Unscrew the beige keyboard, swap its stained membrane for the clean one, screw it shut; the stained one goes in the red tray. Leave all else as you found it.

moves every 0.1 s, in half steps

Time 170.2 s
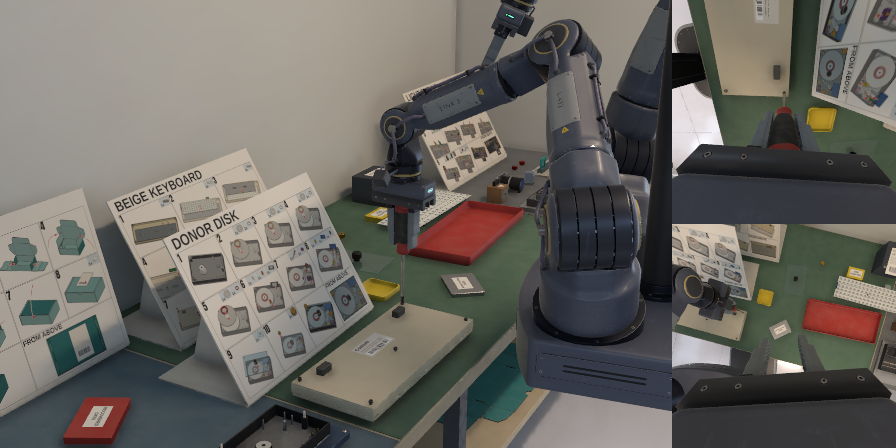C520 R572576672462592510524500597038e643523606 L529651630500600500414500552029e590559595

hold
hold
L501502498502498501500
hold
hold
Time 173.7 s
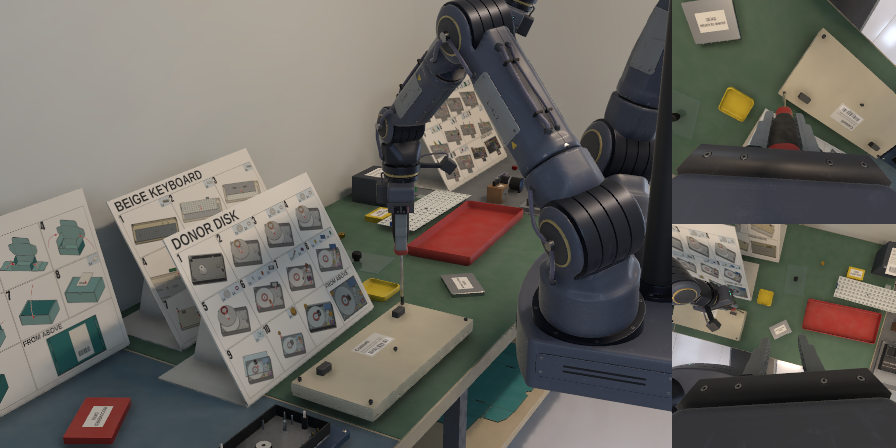C520 R572576672462592510524500597038e643524606 L528651630500600501504501400029e550544572

L503502495500376500500
L504502495500376500500
L504502495500378500500e548502525
L504502495500376500500
L505502498500376500500
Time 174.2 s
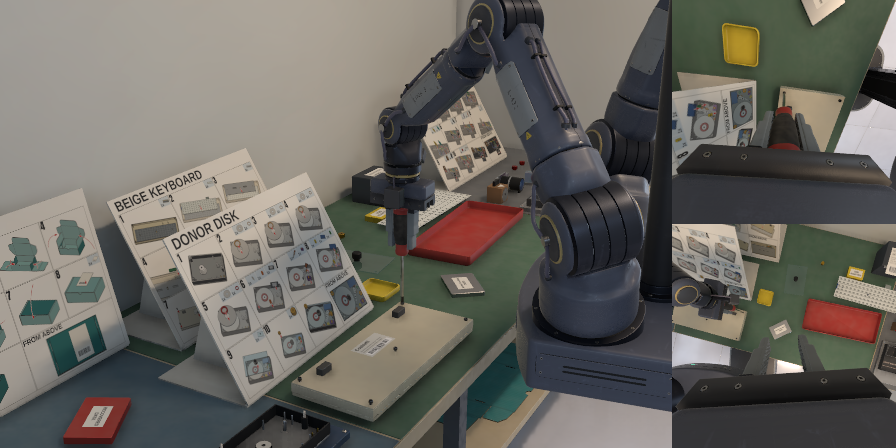C520 R572576672462592510524500597038e643524606 L528651629500600501591501459029e562543577

L505502498501374498500e549510527
L505502498501374498500
L504502500501374498500
L504502500500378500500
L504502500500376500500e548522529
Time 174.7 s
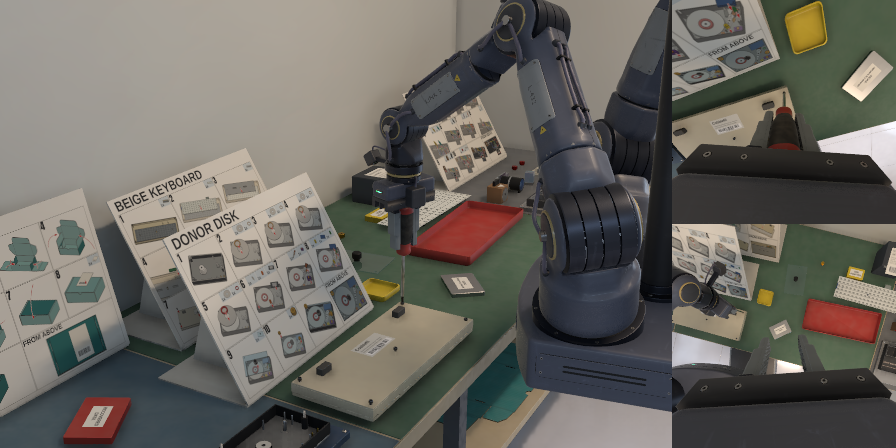C520 R572576672462592510524500597038e643524606 L529651629500600500583500556029e574546584

L504502502500374500500
L504502502500374500500
L502502501502376501500e543530527
L502502501503374499500
L499502502502374501500
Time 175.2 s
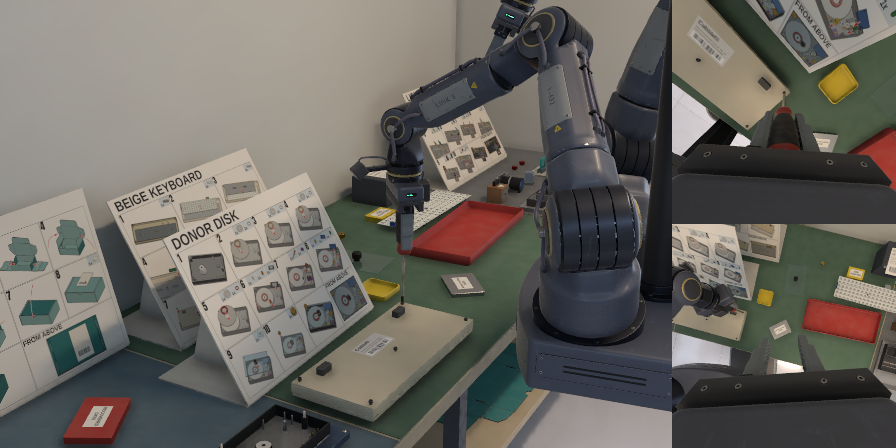C520 R572576672462592510524500597038e643524606 L529651630500600501475499597029e585553590

L499502502500376500500e535536525
L499502502500374500500
L500502500502384501500
L500502500502426501500
L500502500502470501500e510514507
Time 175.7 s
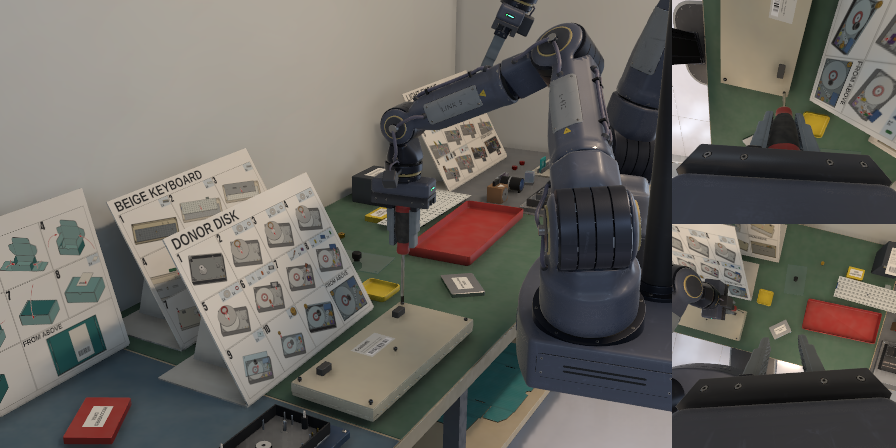C520 R572576672462592510524500597038e643524606 L529651630500600500410500543029e591560595

hold
hold
L501496498
L501492498502508501500
L501490498502550501500
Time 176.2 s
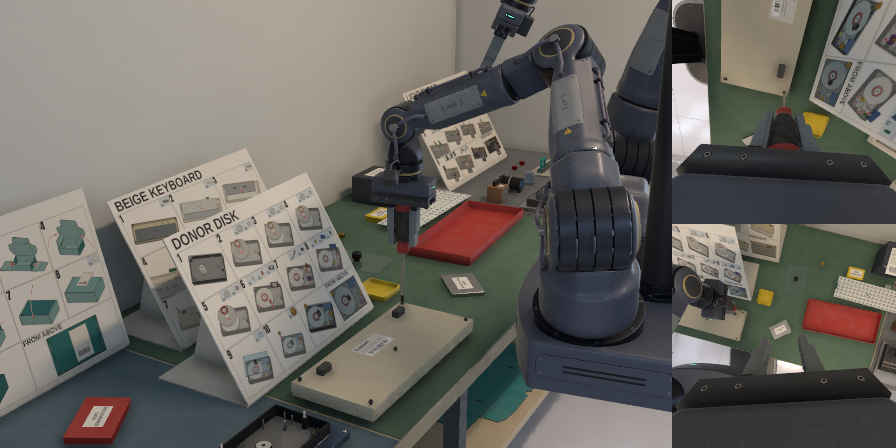C520 R572576672462592510524500597038e643524606 L529650630500600501412499547029e592560595

L502494496500594500500
L503496495500616500500e475470482
L503498495499620502500
L503498495499620502500
L502498496500624500500e466470478
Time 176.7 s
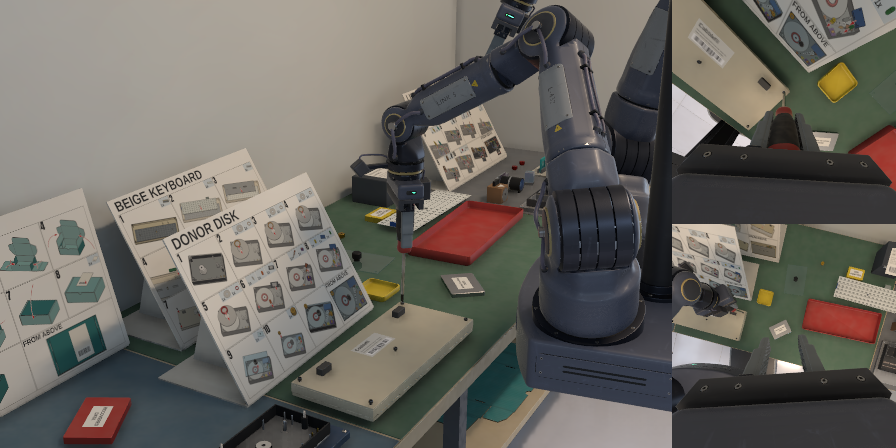C520 R572576672462592510524500597038e643524606 L529650630499600501499499600029e585552590

L500498496500620500500
L501498494500620500500
L501498494500624500500e461476475
L498498495501622503500
L500498496501624503500
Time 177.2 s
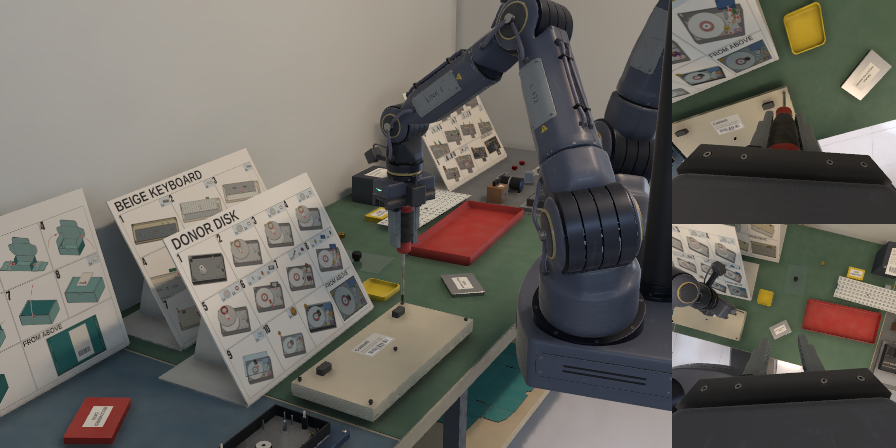C520 R572576672462592510524500597038e643523606 L529650629499600501590500544029e575546584

L499496497500622500500
L497498496500620500500e459490479
L497498496499620502500
L499498497499620502500
L498496499499620502500
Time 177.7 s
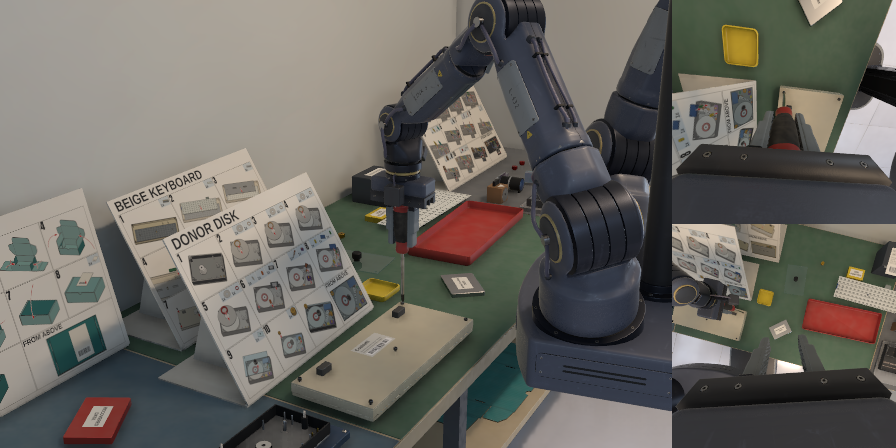C520 R572576672462592510524500597038e643523606 L528650629500600500579501439029e563543577

L498498499500620500500
L500498500500620500500e459502479
L500498500502620501500
L502498501502622501500
L502498501499622502500e462506482
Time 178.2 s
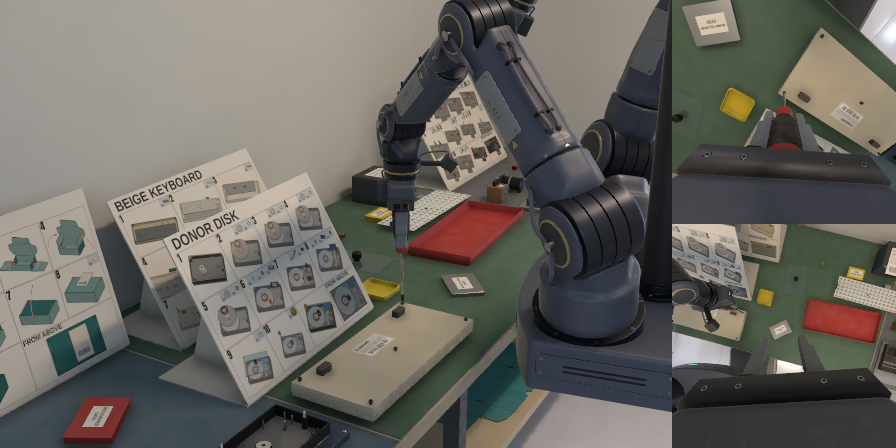C520 R572576672462592510524500597038e643524605 L528650630500600501479501402029e551543571

L502500501499612502500
L503504499500570500500
L501508498500520500500
L502508496500454500500
L500504496500404500500e535494519
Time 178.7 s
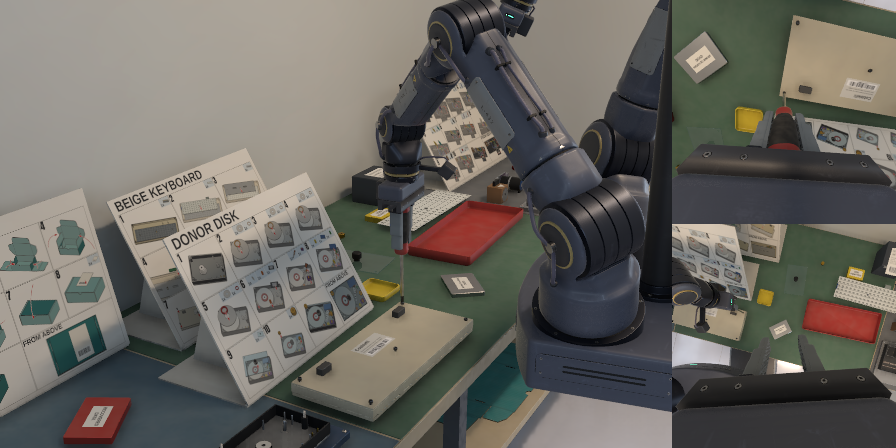C520 R572576672462592510524500597038e643524605 L528651630500600501461500408029e547544570

L501502494500384500500
L503502495500376500500
L503502495500378500500e546496524
L503502495500374500500
L504502495500376500500
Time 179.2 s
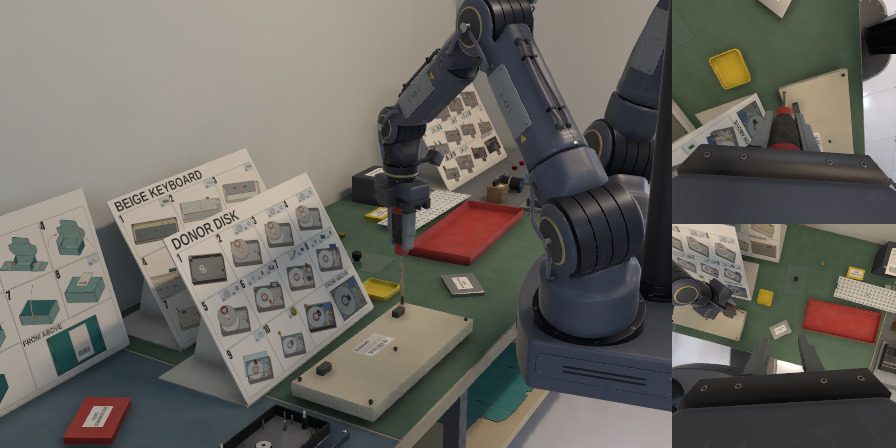C520 R572576672462592510524500597038e643524606 L528651629500600501565501424029e558543575

L504502495500376500500e550504526
L505502498500378500500
L505502498500376500500
L505502498501374498500
L505502498503374499500e547516527
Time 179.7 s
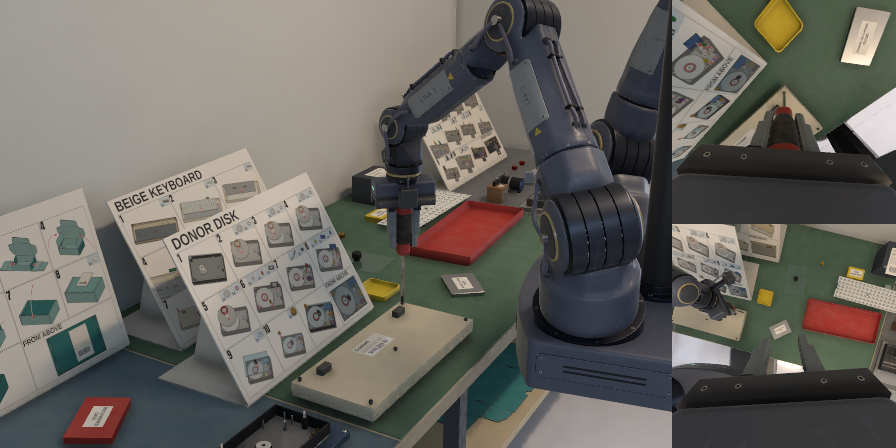C520 R572576672462592510524500597038e643524606 L529651629500600501596500527029e570544581

L504502500501378498500
L504502502500378500500
L504502502500378500500e545526530
L504502502502376501500
L502502501502374501500
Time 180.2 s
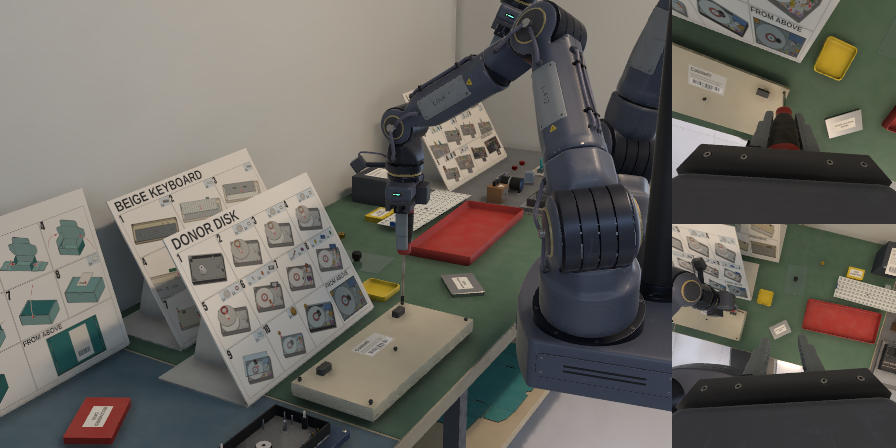C520 R572576672462592510524500597038e643524606 L529651629500600500519500598029e581550588

L501502503503374499500e538532527
L499502502503378499500
L499502502500376500500
L499502502500374500500e532538522
L498502499502382501500
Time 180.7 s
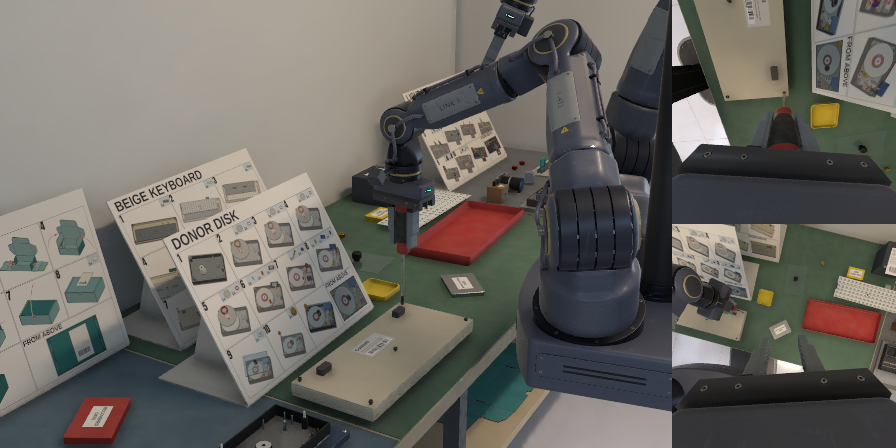C520 R572577672462592510524500597038e643524606 L529651630500600500420500560029e590558594

L500502500502424501500
hold
hold
hold
L501496498
L501492498502506501500
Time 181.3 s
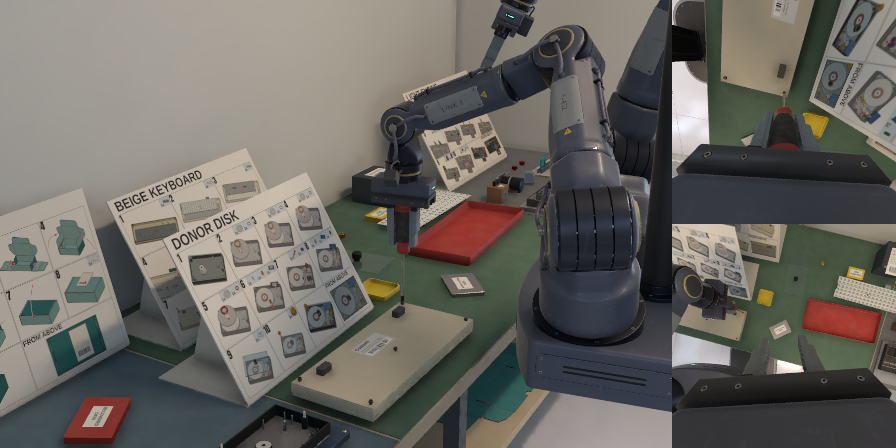C520 R572576672462592510524500597038e643524606 L529650630500600500409500542029e592560595

L501490498502548501500
L502494496500594500500e484474486
L503496495499618502500
L503498495499620502500
L503498495500622500500e471470477
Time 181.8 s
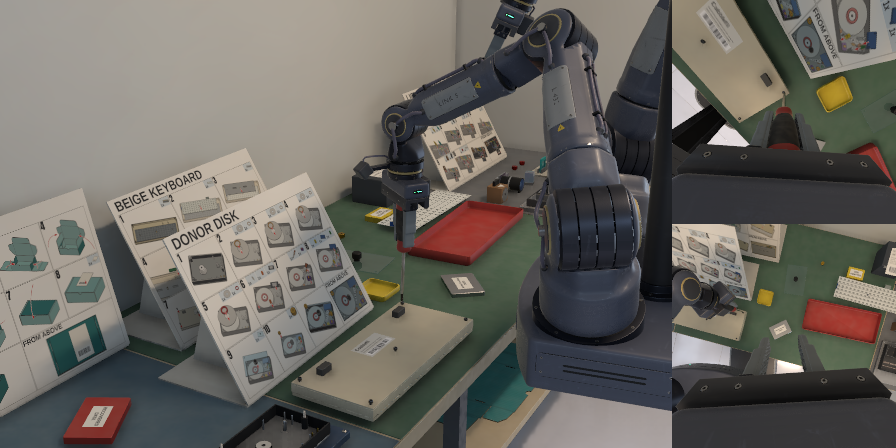C520 R572576672462592510524500597038e643523605 L529650630499600501475499597029e587554591

L503498495500620500500
L502498496500624500500
L500498496499624502500e463474476
L498498495499622502500
L498498495500622500500
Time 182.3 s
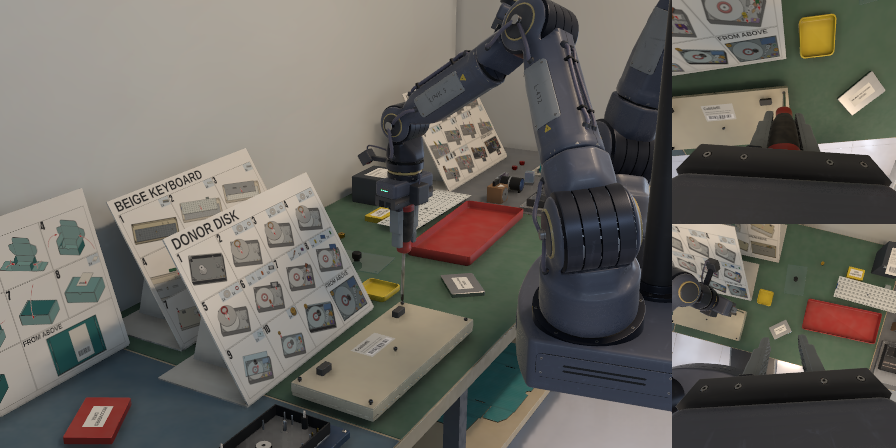C520 R572576672462592510524500597038e643524606 L529650629500600500577500564029e577547585

L498496495500620500500e458482476
L498496495500622500500
L500498496499620502500
L498498499501622503500e458490476
L498498499500622500500
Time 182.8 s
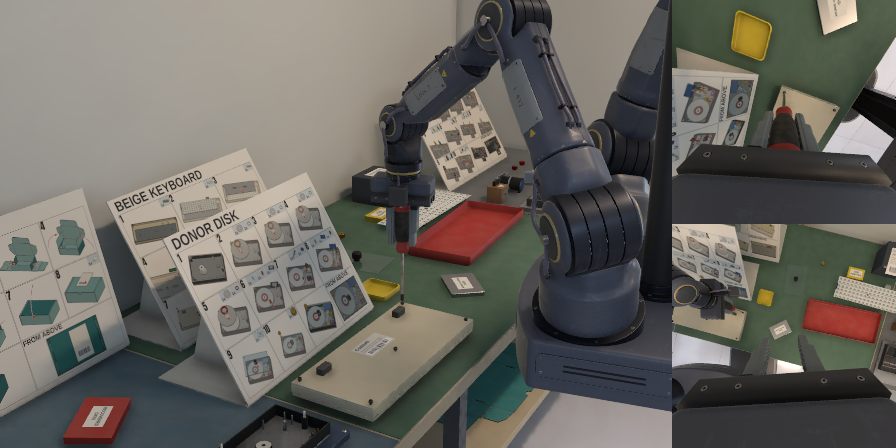C520 R572576672462592510524500597038e643524606 L528650629499600501591501458029e566543579

L498498499500620500500
L498498499500622500500e459498479
L501498498500620500500
L502498501499620502500
L500498500501620503500
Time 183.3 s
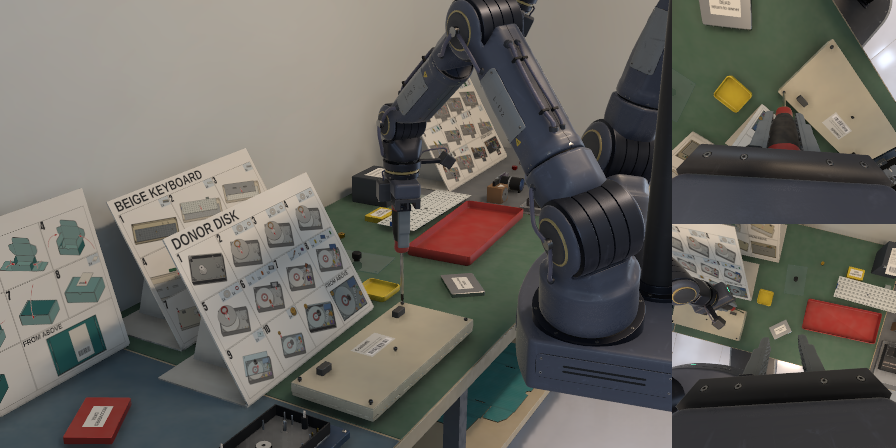C520 R572576672462592510524500597038e643524605 L528650630500600500513500401029e554543573

L500498500502620501500e460506481
L503500499500614500500
L503504499500570500500
L501508498500520500500
L502506496500454500500
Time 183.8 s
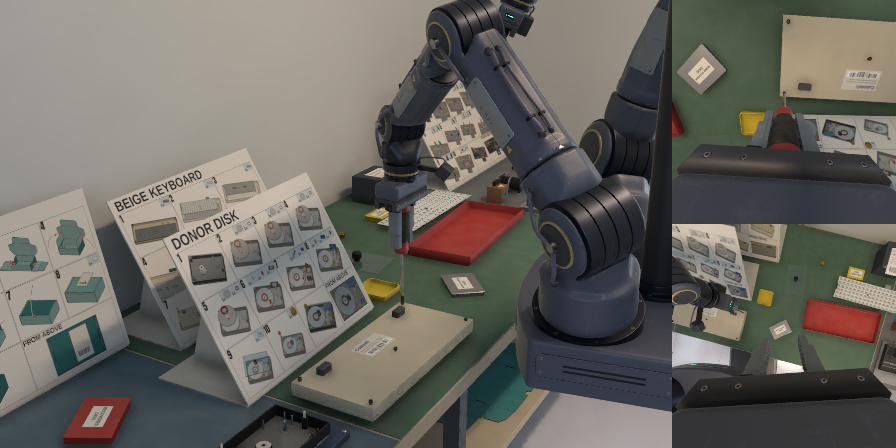C520 R572576672462592510524500597038e643524605 L528651630500600501445501417029e546544570

L500504496500404500500
L503502495500380500500e544492523
L503502495500378500500
L503502495500376500500
L504502495500376500500e548500525
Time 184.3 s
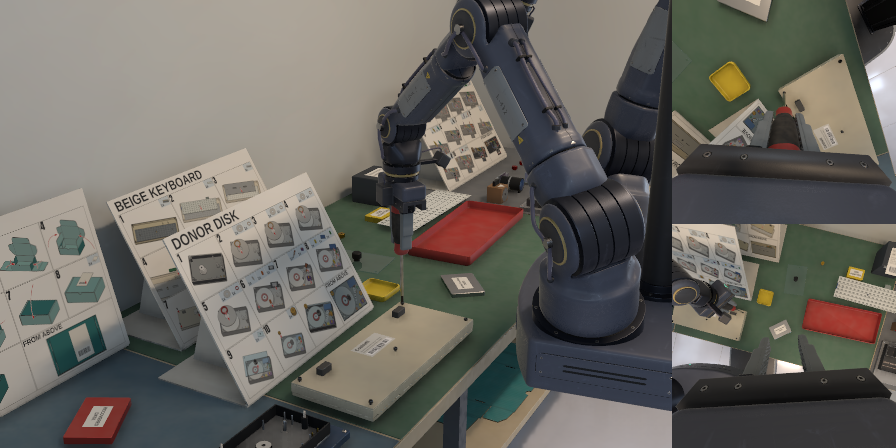C520 R572576672462592510524500597038e643523606 L528651629500600501546501411029e556543574

L504502495500376500500
L506502496500376500500
L505502498501374498500e549508527
L505502498501374498500
L505502498501376498500
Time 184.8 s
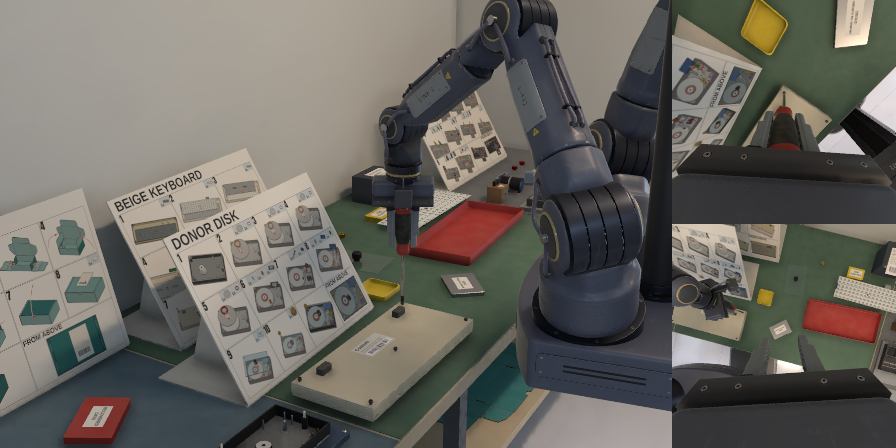C520 R572576672462592510524500597038e643523606 L529651629500600501600500504029e568544581

L504502500500376500500e547518527
L504502500500376500500
L504502500500376500500e548524529
L504502502503374499500
L504502502503376499500
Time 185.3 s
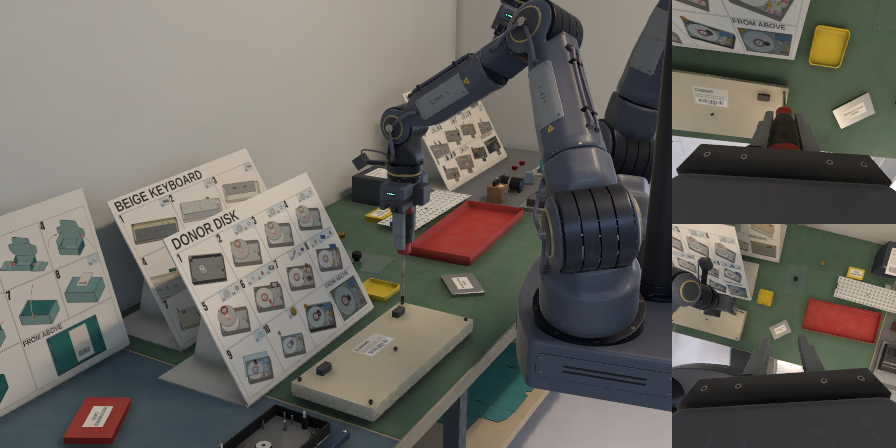C520 R572576672462592510524500597038e643524606 L529651629500600501550500586029e580549587

L501502503500376500500e542532528
L501502503500376500500
L499502502502376501500
L500502500502376501500e534534522
L497502501502374501500
